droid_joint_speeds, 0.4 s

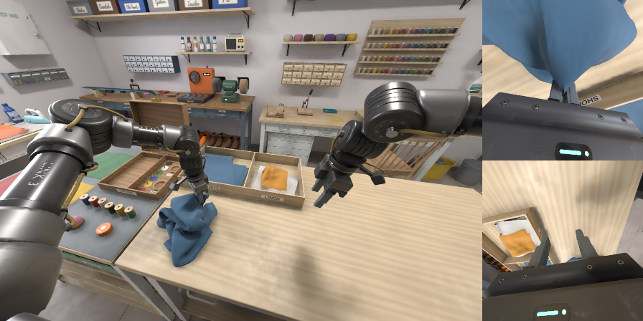R joints 117 25 -104 106 -70 20 83, 524 -128 1082, 8 17 -98, -100 0 -8, 50. L joints 107 34 -124 96 -64 12 109, 552 298 926, 0 0 -100, 67 75 0, 5. Torso joints 737. Base. Camera 137 21 1451, 80 19 -57, 23 -97 0

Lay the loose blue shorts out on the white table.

[0.01, 0.05, 0.01, 0.08, -0.01, -0.01, 0.03, 0.54, 0.37, 0.06, 0.01, 0.26, -0.13, 0.20, -0.28, 1.00, -0.001, 0.000, 0.000, 0.000]
